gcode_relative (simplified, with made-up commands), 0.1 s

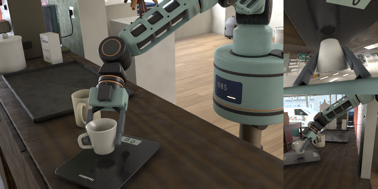R 825 257 63, 48 51 -71, -74 67 -1, 63. Camera 1074 880 437, -47 -80 -37, -85 52 -6

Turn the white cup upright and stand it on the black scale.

G91 G1 X-0.3 Y0.2 Z-4.9 A0.0 B0.0 C0.0 S53.3
